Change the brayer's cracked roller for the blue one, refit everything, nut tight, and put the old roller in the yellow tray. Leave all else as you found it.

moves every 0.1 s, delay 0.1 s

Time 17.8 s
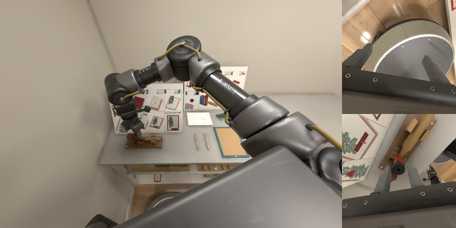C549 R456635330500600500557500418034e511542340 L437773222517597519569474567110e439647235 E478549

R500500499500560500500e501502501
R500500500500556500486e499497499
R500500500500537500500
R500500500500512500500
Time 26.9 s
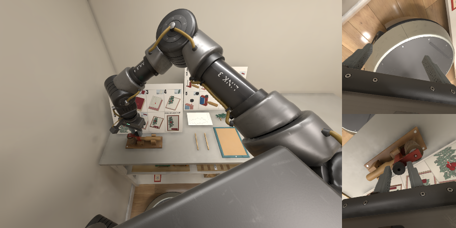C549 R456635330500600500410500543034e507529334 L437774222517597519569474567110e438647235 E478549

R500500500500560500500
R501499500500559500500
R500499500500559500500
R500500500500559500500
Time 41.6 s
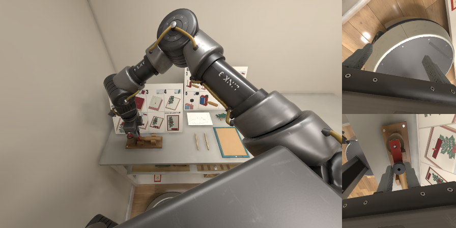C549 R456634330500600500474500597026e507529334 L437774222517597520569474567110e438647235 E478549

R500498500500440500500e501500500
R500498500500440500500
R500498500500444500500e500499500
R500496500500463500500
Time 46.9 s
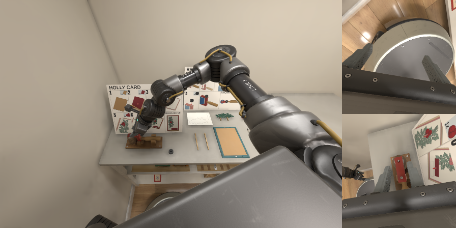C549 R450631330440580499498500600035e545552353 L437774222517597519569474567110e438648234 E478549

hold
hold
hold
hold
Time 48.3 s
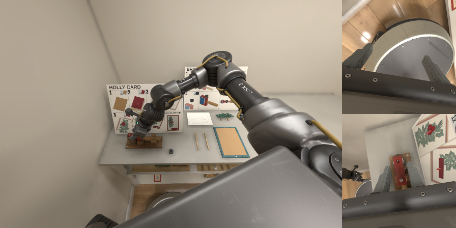C549 R449637330440580500499500600035e544557353 L437773222517597519569474567110e439647235 E478549

hold
R500500500500501500481
hold
hold
hold
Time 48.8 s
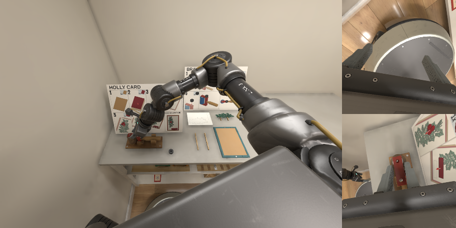C549 R449637330440580500500500600019e543557353 L437773222517597519569474567110e439647235 E478549

hold
R500500500500500500496
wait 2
R500490500
R500481500
R500477500e500480500
R500480498e500481499 Le500500500
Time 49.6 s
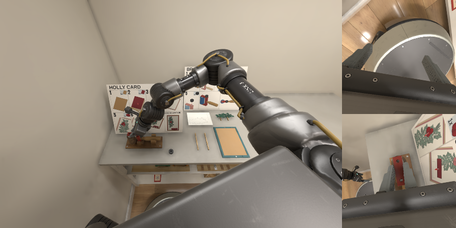C549 R449632330440580500500500600019e544552353 L437773222517597519569474567110e438647235 E478549

R498483492500499500500e498485499
R496489484e491490498 Le501501503
R492503473
R491521463500499500500
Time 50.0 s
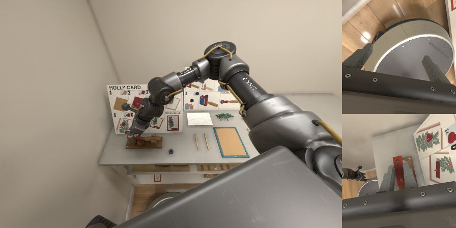C549 R448627326440580500499500600019e540549352 L437774222517597519569474567110e438648235 E478549

R491533463
R492539468
R495542479
R497543487e492538495
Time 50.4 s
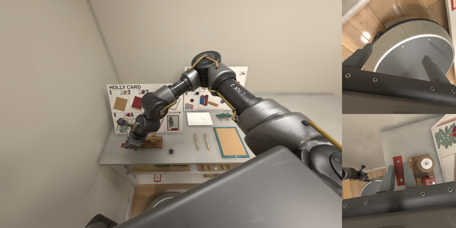C549 R444640312440580499498500600019e531562350 L438773222517597519569474567110e439647235 E478549

R499542494e498536495
R500538498500499500500e501532495
R501527500e503522497
R501514501
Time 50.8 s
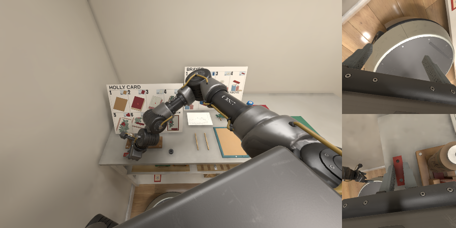C549 R444656310440580499498500600019e530575348 L437773222517597519569474567110e439647235 E478549

R501505500
R500502500500500500516
hold
R500501500
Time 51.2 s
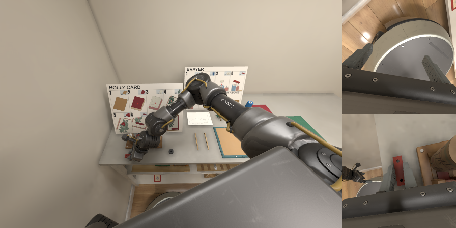C549 R444658310440580499497500600019e531576348 L437773222517597519569474567110e439647235 E478549

hold
hold
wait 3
R500483499
R500465499
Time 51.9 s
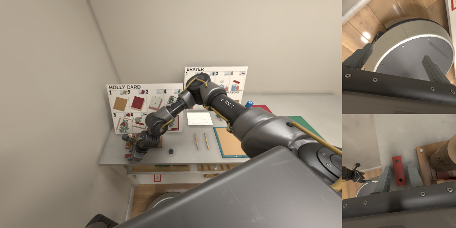C549 R444658310440580499498500600035e531574348 L437773222517597519569474567110e439647235 E478549

R499450501
R500449502e498454505
R501451512e504452504
R502457525500500499521e514457504
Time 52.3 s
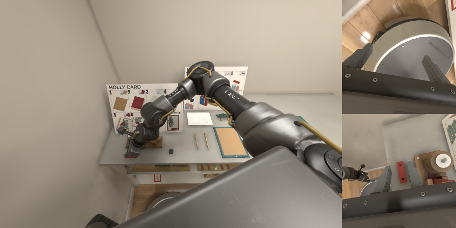C549 R444639311440580499498500600035e531557350 L437773222517597520569474567110e439647235 E478549

R503470538
R504485545500501498500
R503507537
R502521524500500498500
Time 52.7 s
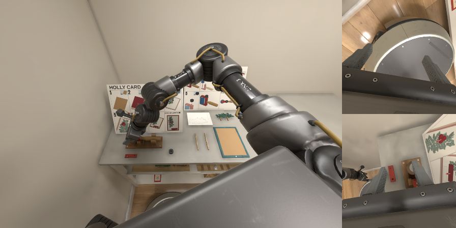C549 R445629326441581499498500600056e538550352 L437773222517597519569474567110e438647235 E478549

R501521510
hold
R500501500
hold
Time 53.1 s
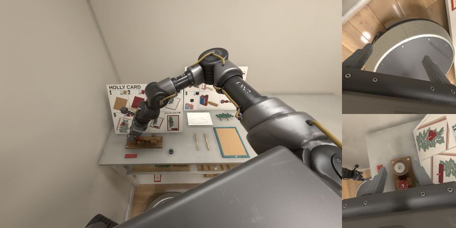C549 R445635330443582499498500600056e539554352 L437773222517597519569474567110e439647235 E478549

hold
R498509500
R496518500
R495524500
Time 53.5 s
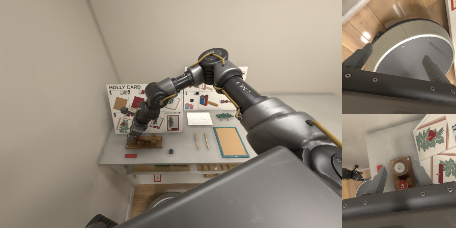C549 R445637330443582499498500600056e538557352 L437773222517597519569474567110e438647235 E478549

R495523500
R497518500
R498512500
R499506500
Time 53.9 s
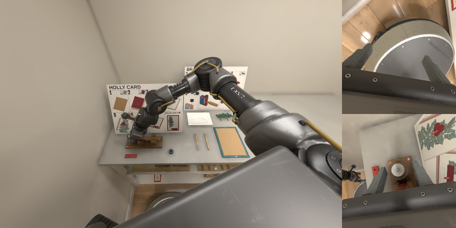C549 R443646330443582499498500600056e536563351 L437773222517597519569474567110e439647235 E478549

hold
hold
R500500500500500500476
hold
hold
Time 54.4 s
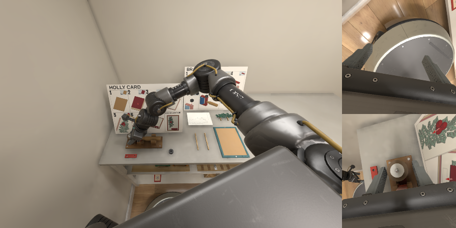C549 R443647330443582499498500600056e536563351 L437773222517597519569474567110e439647235 E478549

hold
hold
hold
hold
R500500500500500500493
R500500500500500500504
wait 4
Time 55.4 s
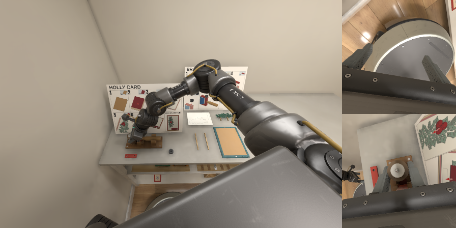C549 R443647330443582499498500600037e536563351 L437773222517597519569474567110e439647235 E478549

R500487500
R500474500
R500464500e501470501
R500465500
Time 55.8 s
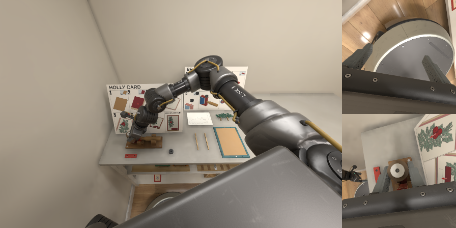C549 R443639330442582499498500600037e537557352 L437773222517597519569474567110e439647235 E478549

R500467500
R500470500
R500474500
R501478500
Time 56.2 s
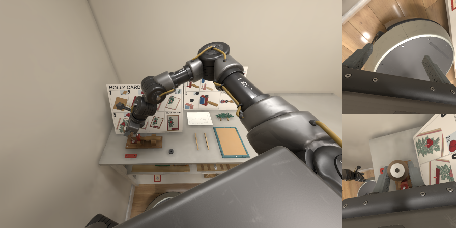C549 R443626330443582499498500600037e537547351 L437773222517597519569474567110e439647235 E478549

R506479500
R513479500
R529486502
R544495502e542494505
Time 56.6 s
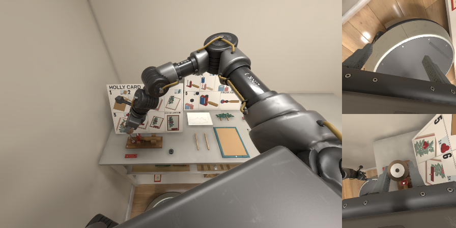C549 R449619330443582499498500600037e544542352 L438773222517597520569474567110e439647235 E478549

R554502503e553499505
R556503504e555501502
R555505503e555503499
R553507503
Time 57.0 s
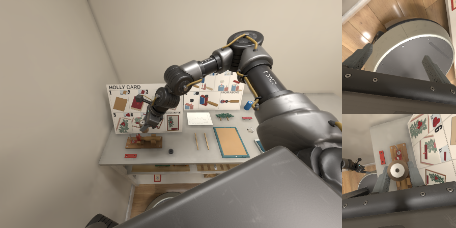C549 R470620332442582499498500600037e565542353 L437773222517597519569474567110e438647235 E478549

R551512502
R549518502
R542526502
R535533502
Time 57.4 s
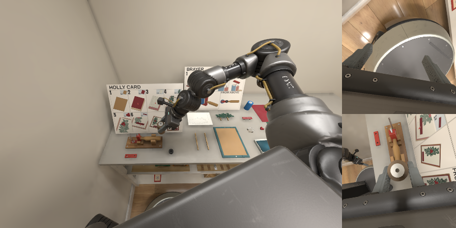C549 R490626333442582499498500600037e586549350 L437773222517597519569474567110e438647235 E478549

R525540502e526531492
R517544502e516531494
R509543501e507531496
R504539500e502527498
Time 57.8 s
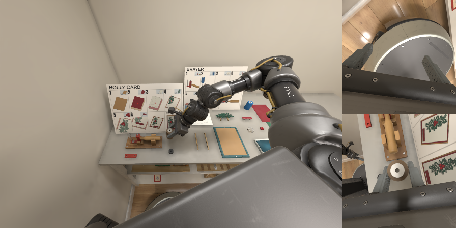C549 R498644333443582499498500600037e594561347 L437773222517597519569474567110e439647235 E478549

R501526499
R500513499
R500505500
hold
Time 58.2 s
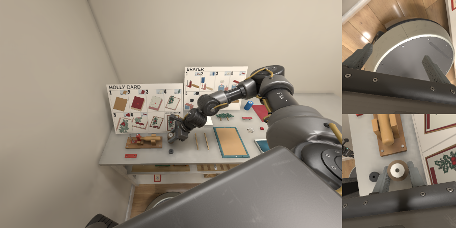C549 R498651333443582499498500600037e593567347 L437773222517597519569474567110e439647235 E478549

hold
R500501500500500500519
hold
hold
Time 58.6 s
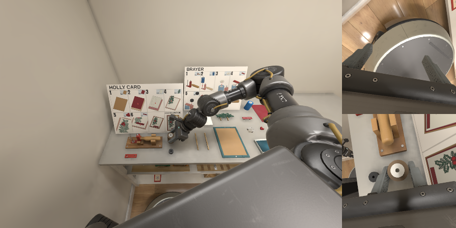C549 R498651333442582499498500600056e593567347 L437773222517597519569474567110e439647235 E478549

hold
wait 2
R501482500
R503463501500501500500
R509451505500502500500
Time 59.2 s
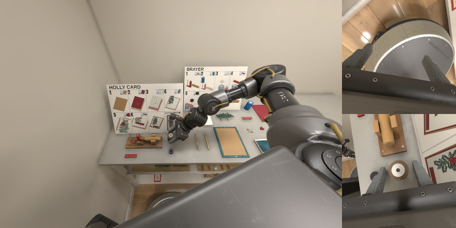C549 R498645333442582499498500600056e595562347 L437773222517597519569474567110e439647235 E478549

R517452508500503500500
R529460513500505500500e536470482
R539470518500506501500e545479474
R547484521500507501500
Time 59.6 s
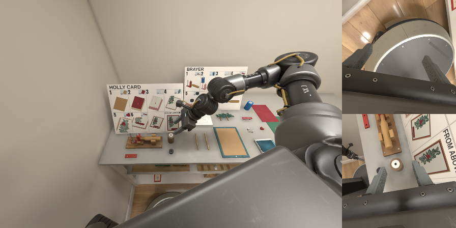C549 R509628338442581503505500600056e608551340 L438773222517597519569474567110e439647235 E478549

R550495523500508501500
R551502523500508500500
R551504524500509500500
R550505523501509501500
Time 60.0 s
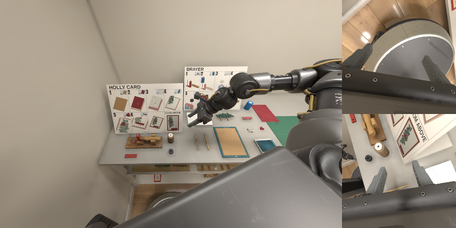C549 R529627348442581510516500599056e627553325 L437773222517597519569474567110e439647235 E478549

R550506523501509501500
R551507523500508500500
R551506524500508500500
R550506524500508500500
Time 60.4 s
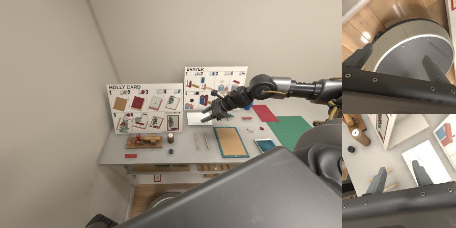C549 R550630357442580517527500596056e638556311 L437773222517597519569474567110e438647235 E478549

R550505523501509501500
R551506523501509501500
R551506523500509501500
R550505523500508500500
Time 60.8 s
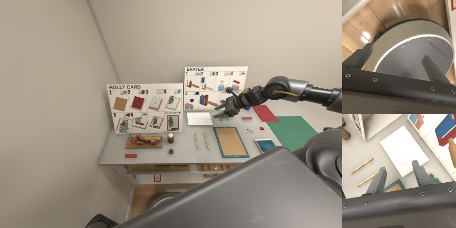C549 R570632367444579524539500592056e644558301 L437773222517597520569474567110e438647235 E478549

R551505524500508500500
R552506524501509500500
R551506523501509500500
R551506523501509500500
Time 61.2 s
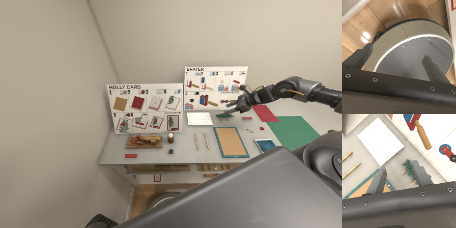C549 R591634376446579531549499587056e646558298 L437773222517597519569474567110e439647235 E478549

R551505523500508501500
R551506523500508501500
R551506524501509500500
R551506523501509500500
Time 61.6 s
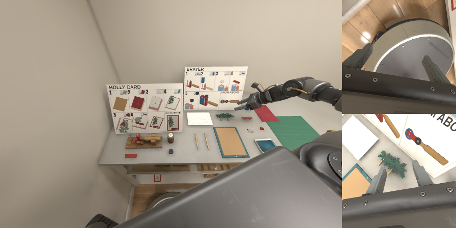C549 R612637386449578537559500581056e645558300 L437773222517597519569474567110e439647235 E478549

R551505523500509500500
R551505523500508500500
R547505522501508500500e488501522
R530504514
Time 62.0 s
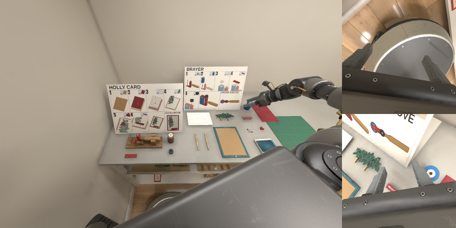C549 R632639395453577543568500574056e640560308 L437773222517597519569474567110e438647235 E478549

R512500506
hold
hold
hold
